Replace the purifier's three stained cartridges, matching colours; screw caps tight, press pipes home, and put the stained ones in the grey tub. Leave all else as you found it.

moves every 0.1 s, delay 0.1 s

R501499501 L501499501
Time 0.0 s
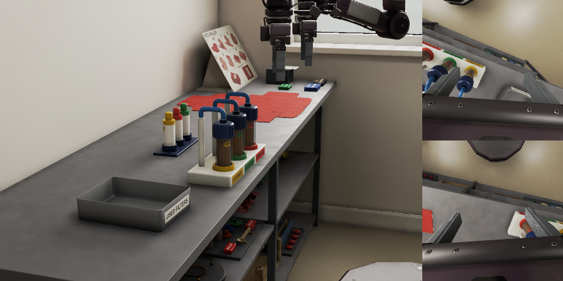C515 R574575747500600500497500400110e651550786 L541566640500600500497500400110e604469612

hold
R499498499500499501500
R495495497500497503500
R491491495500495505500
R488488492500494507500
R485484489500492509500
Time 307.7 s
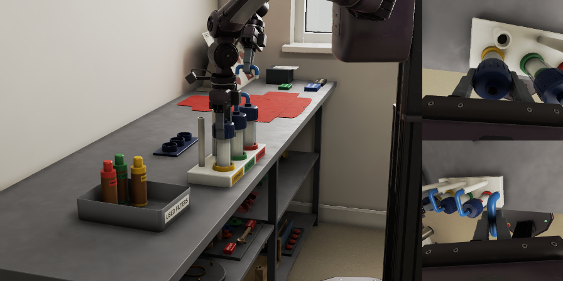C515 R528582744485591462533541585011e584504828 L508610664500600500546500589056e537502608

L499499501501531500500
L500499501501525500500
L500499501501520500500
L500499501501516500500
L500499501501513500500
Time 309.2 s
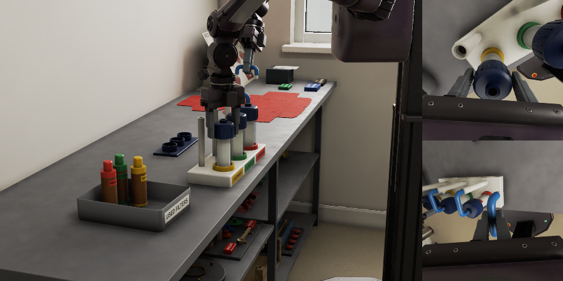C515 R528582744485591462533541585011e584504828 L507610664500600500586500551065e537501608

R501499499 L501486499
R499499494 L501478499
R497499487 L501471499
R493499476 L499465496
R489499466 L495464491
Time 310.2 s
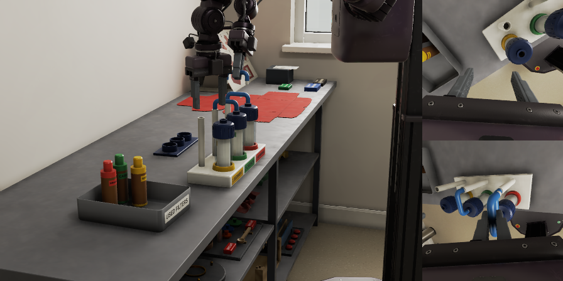C515 R517582714486591462533540585011e554495806 L495586646501600501586499550065e548492598

R486498454499501500500e470496458 L475492458
R486498454 L476492461
R485498454 L479493465
R485498455500500501500 L485495475
R485498455 L492496486
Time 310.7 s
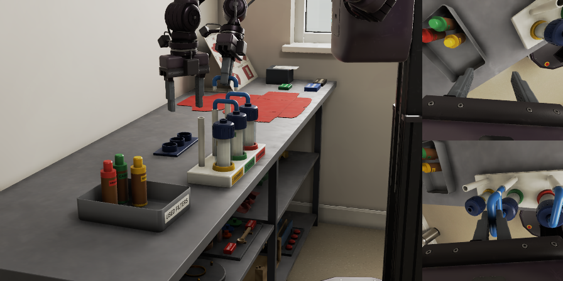C515 R508581688486591462534540585011e540494782 L482583626501600501586499550065e549492597

R486498455e487502453 L498498494
R487500456e491502455
R489510464
R491519474 L501498502
R495518487 Le498497504
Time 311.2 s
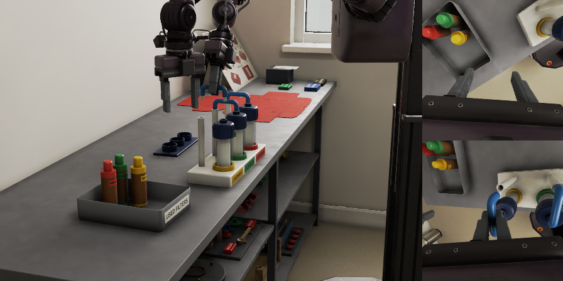C515 R500585666485591462533540585011e534498760 L482583624500600500586499550065e549492598

R499513497
R501507501
hold
hold
hold
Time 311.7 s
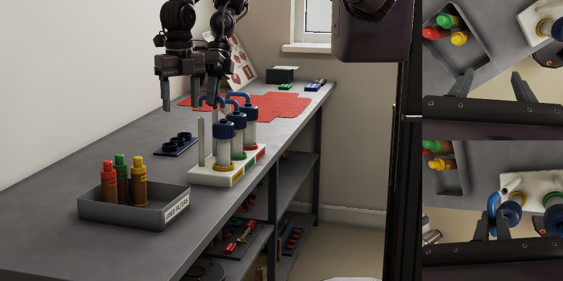C515 R500589665485591462533541585011e534501758 L482582624500600500586500550065e549491598

hold
R501499502
R501498503 L502499502
hold
R501499502
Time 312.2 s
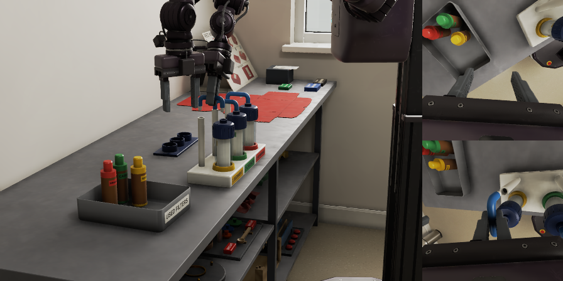C515 R499589665485591462533541585011e534500759 L482582624500600500586500550065e549492598

hold
hold
R502505501
R503511501
R503512500
R502511500
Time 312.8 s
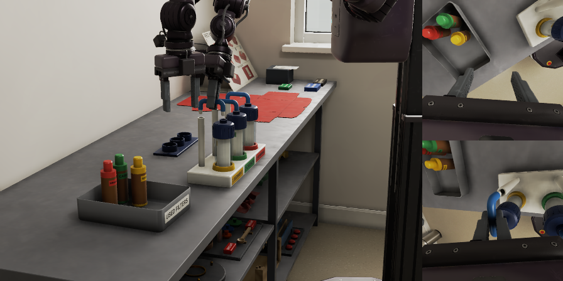C515 R500593665485591462533541585011e533503758 L482582624500600500586500550065e549492598

R501511501
R501511501
R501511501
R501511501
R501515501
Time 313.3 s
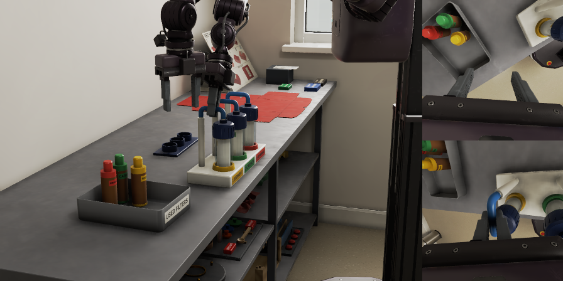C515 R500597665484591461533542585011e533505758 L482582624500600500586500550065e549491598

R501518501
R501519502
hold
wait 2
R502513503
R502508503
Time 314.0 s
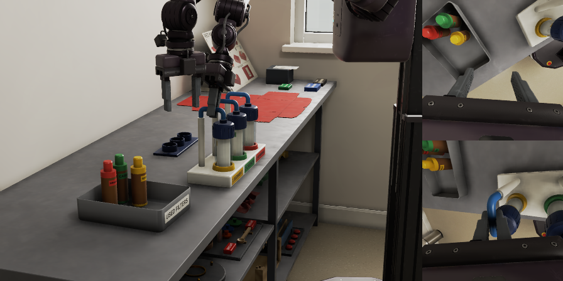C515 R500597664484590460533543584011e533506758 L482582624500600500586500550065e548492598

R502502503
R502498503
R501497502 L502498502
hold
hold
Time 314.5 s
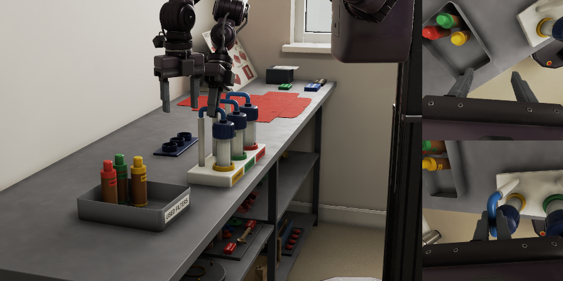C515 R500597665485591462533541585011e533506758 L481583624501600500586499550065e549492598

hold
R501499501
hold
hold
hold
R501499501500500500524
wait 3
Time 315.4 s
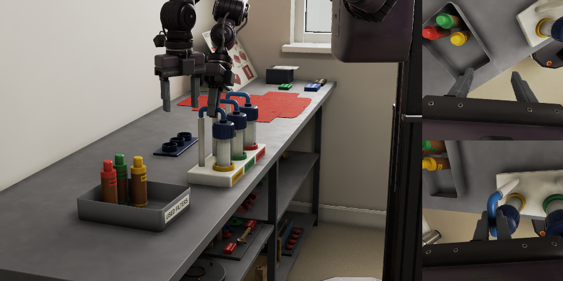C515 R500597665485591462533541585011e533506758 L482582624500600500586500550065e549492598

hold
hold
R502499502
R502494502
R501486502500500500535
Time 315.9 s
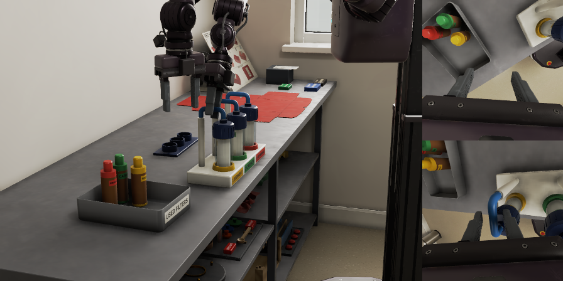C515 R500597665485591462533541585035e533505758 L482583624500600500586499550065e549492598

R502476503
R505468504
R514466510
R526468518
R534474525
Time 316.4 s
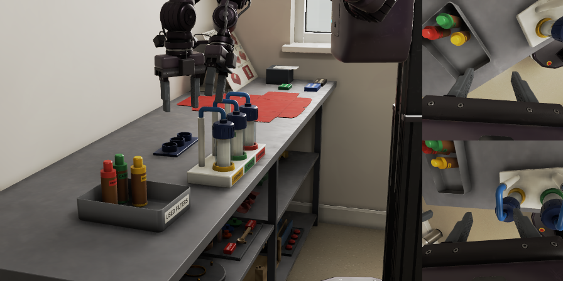C515 R504582668485591462533541585070e535496766 L482583624500600500586499550065e549492598

R538480529e510485530
R538485528
R535487525
R527491519
R517494511
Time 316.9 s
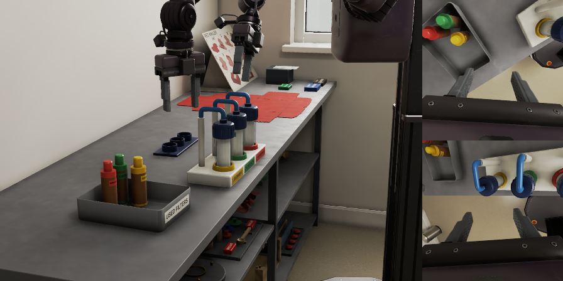C515 R523572682485591462533541585070e541490781 L482582624500600500586500550065e549492598

R509497506
hold
hold
hold
hold
